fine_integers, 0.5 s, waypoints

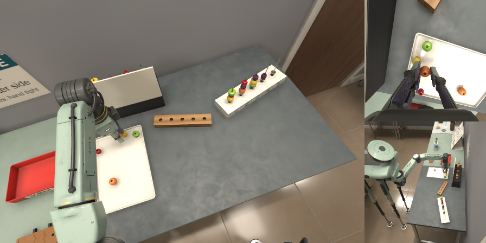R 726 304 918, 1 1 -100, -97 -23 -1, 23. Base. Camera 382 125 1486, 48 -8 -88, -34 -94 -10
72595,30359,91824,-24605,19409,-16,2290,0,0,0

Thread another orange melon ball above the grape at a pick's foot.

73146,17893,95039,-24674,19430,-33,1988,-9,13,1
